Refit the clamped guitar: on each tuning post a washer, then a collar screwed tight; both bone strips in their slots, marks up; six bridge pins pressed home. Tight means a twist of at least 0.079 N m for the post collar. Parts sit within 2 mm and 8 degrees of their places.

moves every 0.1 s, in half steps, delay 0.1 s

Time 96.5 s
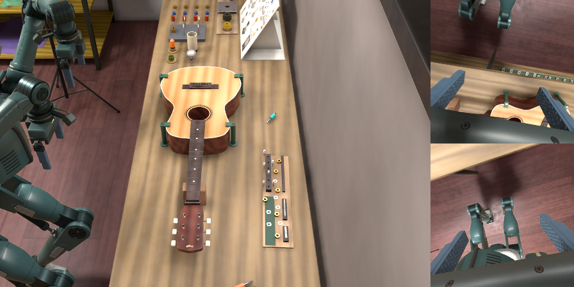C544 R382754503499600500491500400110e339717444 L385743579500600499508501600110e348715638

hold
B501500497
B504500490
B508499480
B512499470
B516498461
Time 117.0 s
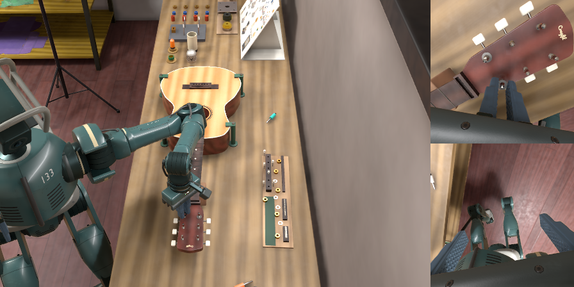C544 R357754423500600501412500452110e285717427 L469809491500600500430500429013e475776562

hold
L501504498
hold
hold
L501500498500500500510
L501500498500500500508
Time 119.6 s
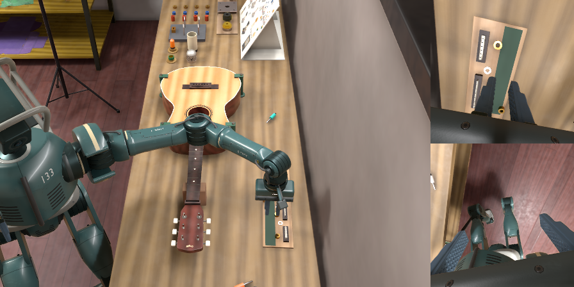C544 R357754423500600501412500452110e285717427 L536817499499600500400499508021e480774547

L527522503501512498500
hold
hold
hold
L502516501499500502500
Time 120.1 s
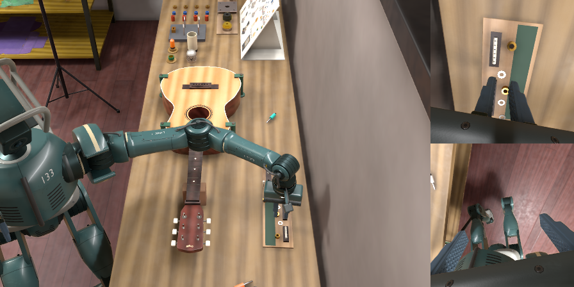C544 R357754423500600501412500452110e285717427 L543821500500600500402500518021e481774541

L502532501498500503500
L502542501498500503500
L500542500
L498534499
L500524500
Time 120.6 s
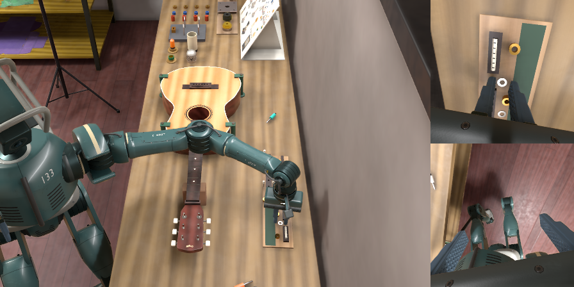C544 R357754423500600501412500452110e285717427 L543830500498600499402498518021e482776541

L500518500
L500520500
L500522500
hold
hold
L502522501501500503489
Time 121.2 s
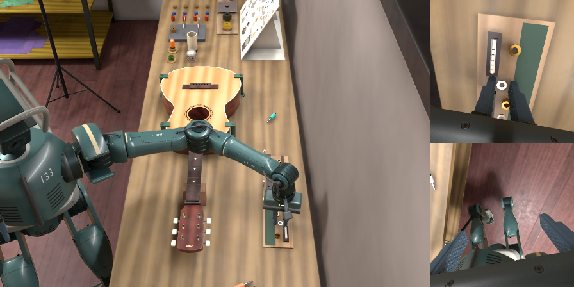C544 R357754423500600501412500452110e285717427 L543831500500600499402500518021e481777541

hold
hold
L499522502
hold
L499522502501500503497
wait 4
L501504503502500501500
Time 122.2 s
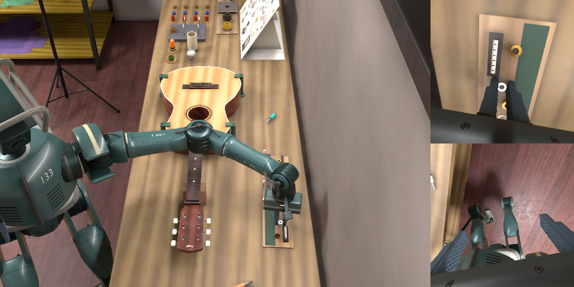C544 R357754423500600501412500452110e285717427 L544831500500600499402500518013e481777541

L499482502503500499500
L492446497
L477418492501500498500
L450426484
L424448477
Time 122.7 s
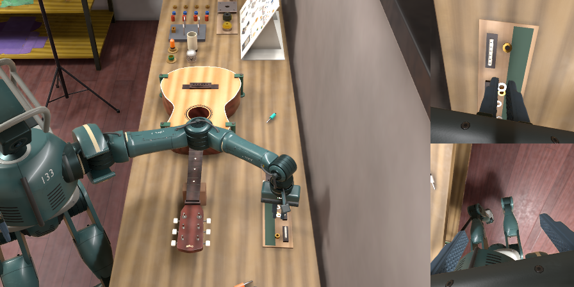C544 R357754423500600501412500452110e285718427 L540819499501600500402501518013e481775543

L410462473
L404466471
L404470471499500502500
L404472471
L405472469
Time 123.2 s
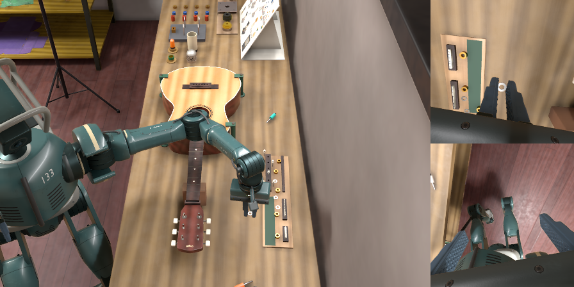C544 R357754423500600501412500452110e285717427 L516810492501600500402501518013e478774553

L404474468
L401478469
L403480470
L410484473
L421490475499500502500e502488487
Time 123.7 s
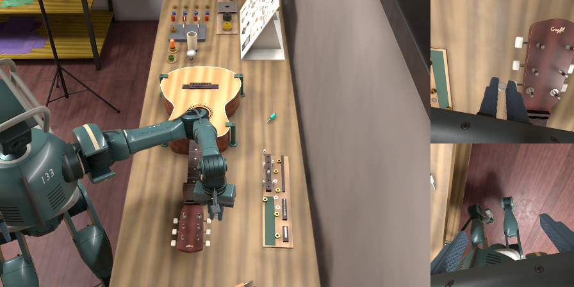C544 R357754423500600501412500452110e285717427 L493804485501600500402501518013e478774553

L443500482
L467506488
L484508495
hold
hold
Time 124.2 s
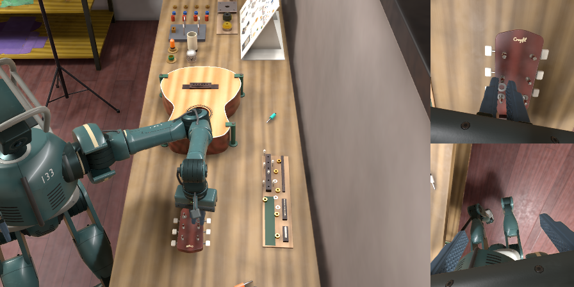C544 R357754423500600501412500452110e285717427 L480804480500600500402500518013e479772551

hold
L499510497
L499518494
L501524496
L501524498
L500524500
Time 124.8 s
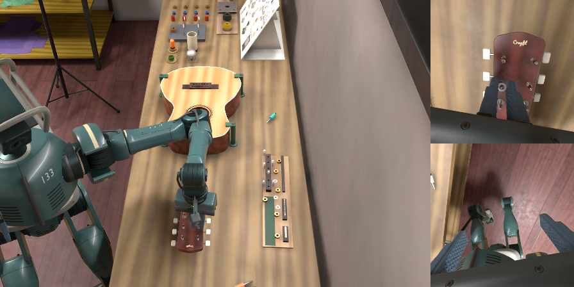C544 R357754423500600501412500452110e285717427 L480807480500600500402500518013e479773551

L500520500
L500514500
hold
hold
hold
L500500500500500500510
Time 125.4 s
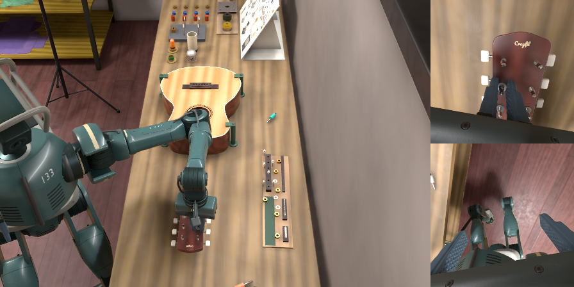C544 R357754423500600501412500452110e285717427 L480811480500600500402500518013e479774552

L500500500500500500507
hold
hold
L500490500
L500472500
L514460507500488500500
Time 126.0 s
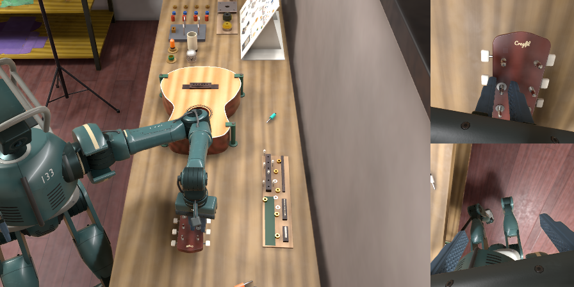C544 R357754423500600501412500452110e285717427 L480811480500600500402500518020e479774552

L540458523500468500500
L566474538500448500500
L582498546500438500500
L587518550500434500500
L589526551501432498500
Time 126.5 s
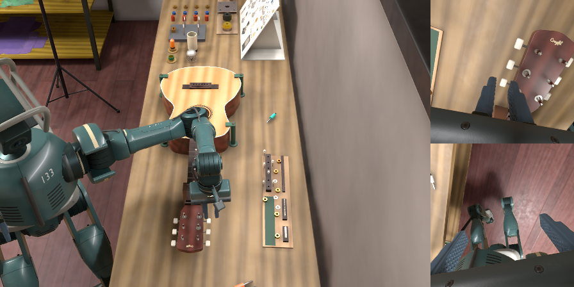C544 R357754423500600501412500452110e285717427 L490803485500600500400500491020e478774555

L589528551501434498500
L589528551499434497500
L586528551499434497500
L587528550501434498500
L589530551501432498500
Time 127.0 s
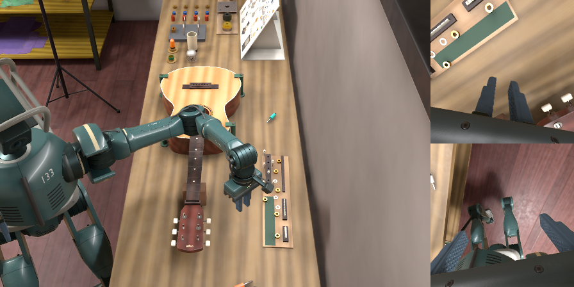C544 R357754423500600501412500452110e285717427 L516810500500600500428500431020e476775560

L587530550499434497500
L582528546499438497500
L574526541500444500500
L559524531501454498500
L538522518501468498500
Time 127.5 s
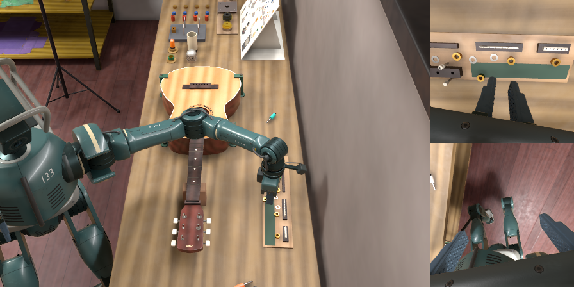C544 R357754423500600501412500452110e285717427 L538818513499600500479500402020e478776555

L519516508499482497500
L508508503
hold
L500500500500500500500
hold
L498508499
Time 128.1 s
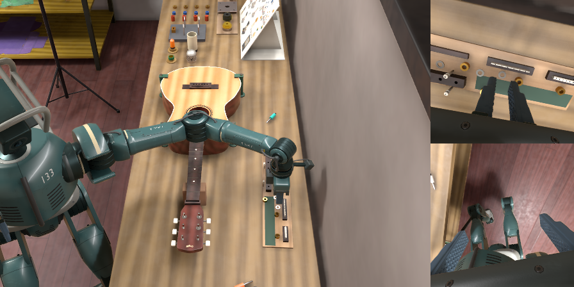C544 R357754423500600501412500452110e285717427 L543821516500600500495500400020e478776553

L498524499498500499500
L498538499
L500542500497500501500
L500538500
L500528500
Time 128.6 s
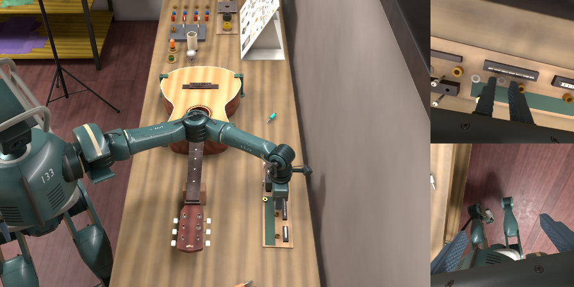C544 R357754423500600501412500452110e285717427 L543829516500600498495498400020e478777554

L500520500
L500516500
L500518500
hold
hold
L500518500500500500490
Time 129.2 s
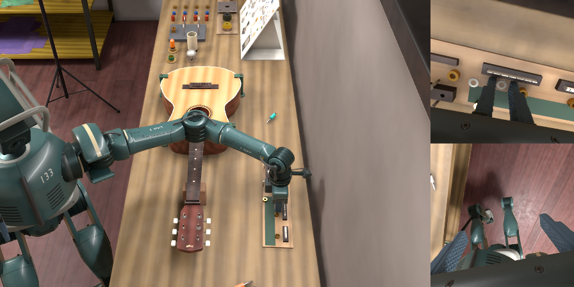C544 R357754423500600501412500452110e285717427 L543831515501600498495498400020e478777554

hold
hold
hold
hold
L502518501500500500497
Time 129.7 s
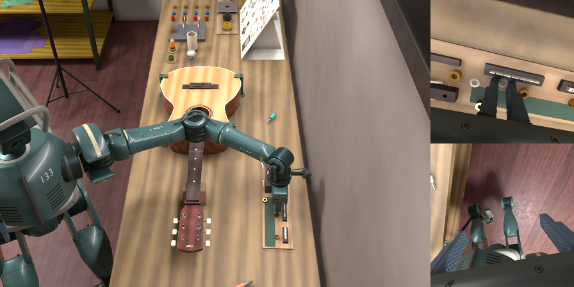C544 R357754423500600501412500452110e285717427 L543831515501600498495498400013e478777554

L502518501500500500497
L502518501500500500497
L502518501500500500497
L502518501500500500497
L502518501502500501497
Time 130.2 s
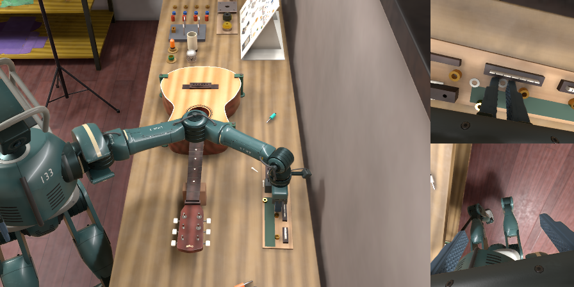C544 R357754423500600501412500452110e285717427 L543831515501600498495498400013e478777554

L502518501501500503497
L502518501500500500497
L502518501500502500497
L502516501
L501498503502500501497
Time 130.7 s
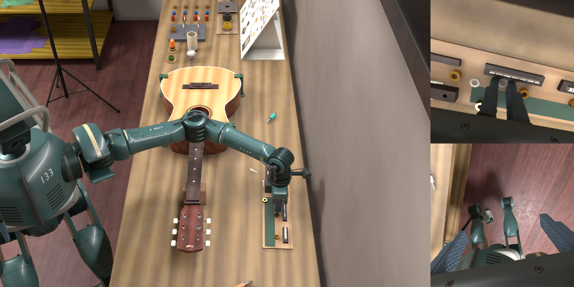C544 R357754423500600501412500452110e285717427 L543831515501600498495498400013e478777554

L499476502504500501497
L489440495503500499497
L472418484500500500497
L447430475498500499497
L423452464500500500497
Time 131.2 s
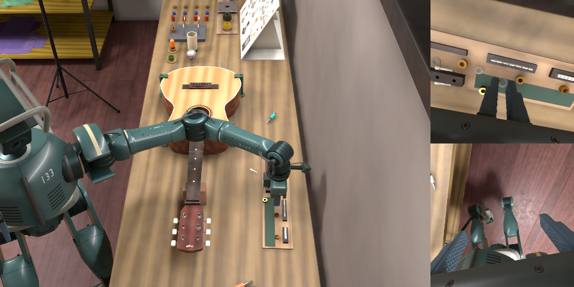C544 R357754423500600501412500452110e285717427 L540821514500600500494500400013e478776555

L410464458500500500497
L406468453500500500497
L405472455499500502497
L405472455499498502497
L405472455499498502497
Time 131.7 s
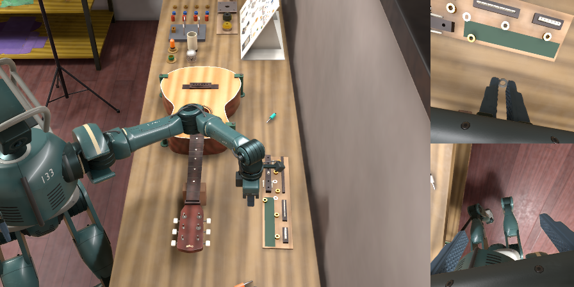C544 R357754423500600501412500452110e285717427 L517810503501600500494500400013e475776562

L404474454501500503497
L402478453501500503497
L402480453499500502497
L403484451499500502497
L405488452
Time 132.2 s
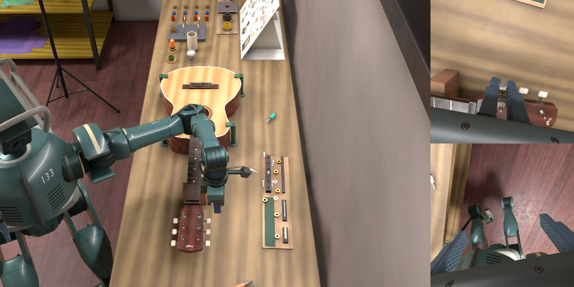C544 R357754423500600501412500452110e285717427 L495804493501600500495500400013e476775560

L411494456499500502497
L421500463499500502497e509490468
L442508472e508490474
L464510481
L486508493
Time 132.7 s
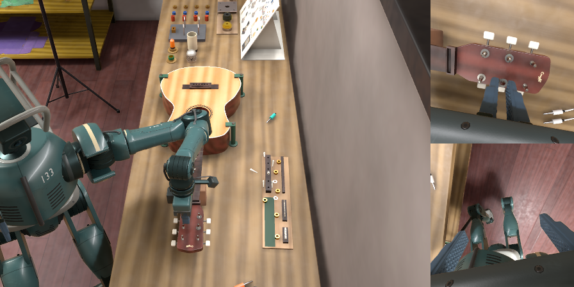C544 R357754423500600501412500452110e285717427 L472802482501600500495500400013e479773551

L497504498
hold
L500500500
L500502500
L499508502
L498518503
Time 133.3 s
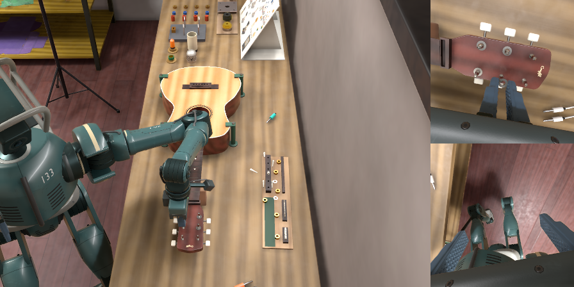C544 R357754423500600501412500452110e285717427 L469804481501600500495500400013e479773550

L498522503
L499524502
L500524500
L500520500
L500512500500502500500
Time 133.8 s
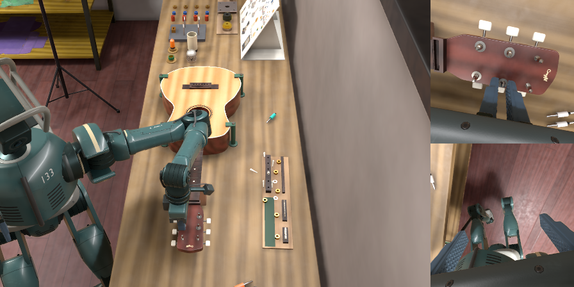C544 R357754423500600501412500452110e285717427 L468809481500600500495500400013e479774552

hold
L500502500500500500497
L500500500
hold
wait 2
L500500500500500500508
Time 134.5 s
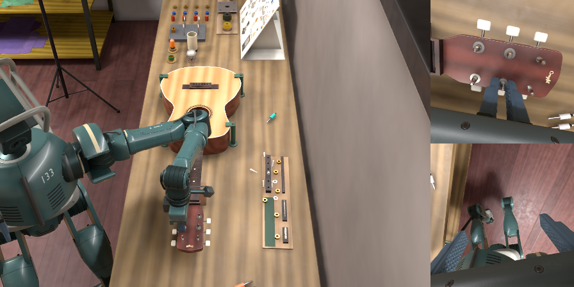C544 R357754423500600501412500452110e285717427 L468811481501600500495500400013e479775553

hold
hold
hold
L500490500
L500470500
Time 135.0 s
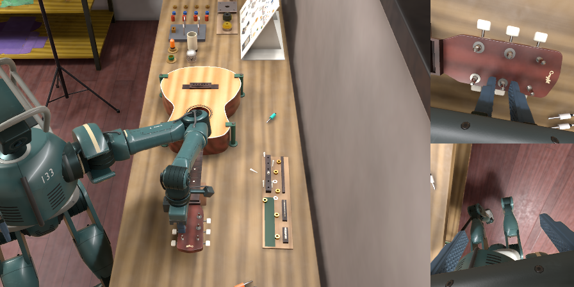C544 R357754423500600501412500452110e285717427 L468811481500600500495500400021e479775553

L513456506500506500500
L536456521500518500500
L560468537500528500500
L573488545500532500500
L578504549502534501500
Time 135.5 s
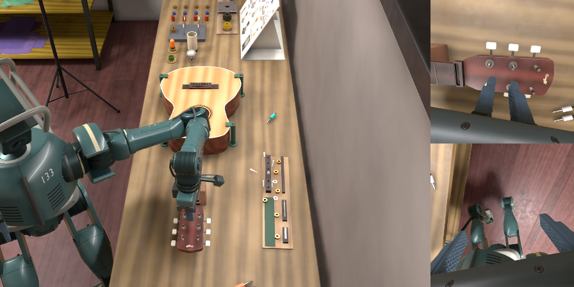C544 R357754423500600501412500452110e285717427 L477801486500600500480500402021e478774555

L581512548502536501500
L579516547501536498500
L578518549501536498500
L576520548501536498500
L578522549500536500500
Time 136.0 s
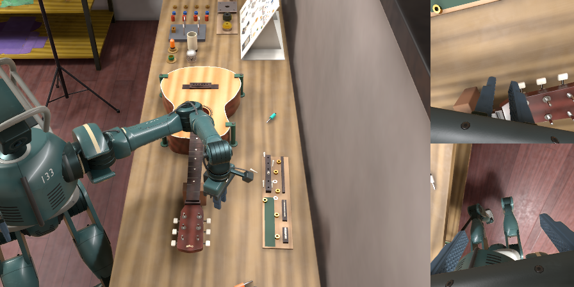C544 R357754423500600501412500452110e285717427 L498805499500600500450500413021e474775564

L579522547500536500500
L578524546501536498500
L576526548501536498500
L576526548500536500500
L576526545500536500500
